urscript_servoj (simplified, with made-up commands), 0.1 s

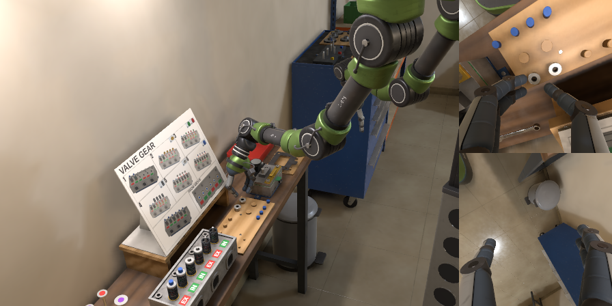R joints 20 21 71 -13 -113 -19, 560 -415 959, 27 -10 -96, 96 -1 27, 126, tips 0 -75 146, 12 74 147, -12 74 147. L joints -9 23 57 -39 -81 -87, 603 204 905, -2 -2 -100, 21 98 -2, 27, tips 0 22 146, 12 -22 147, -12 -21 147. Torso joints 813. Base. Camera -413 1164 1867, 64 -58 -50, -70 -71 -8
right: servoj([0.3411, 0.3689, 1.2401, -0.2222, -1.9809, -0.3379])
right: rq_move(0)
right: set_thumb([0.000, -0.075, 0.146])
right: set_index([0.012, 0.074, 0.147])
right: set_middle([-0.012, 0.074, 0.147])
left: servoj([-0.1562, 0.4063, 0.9978, -0.6837, -1.4126, -1.5130])
left: rq_move(201)
left: set_thumb([0.000, 0.022, 0.146])
left: set_index([0.012, -0.022, 0.147])
left: set_middle([-0.012, -0.021, 0.147])
set_torso([0.813])
set_base([0.000, 0.000, 0.0000])

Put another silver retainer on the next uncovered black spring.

right: servoj([0.3413, 0.3678, 1.2417, -0.2219, -1.9813, -0.3383])
left: servoj([-0.1617, 0.4224, 0.9416, -0.6839, -1.3821, -1.4810])
left: rq_move(202)
set_base([0.000, 0.000, -0.0002])
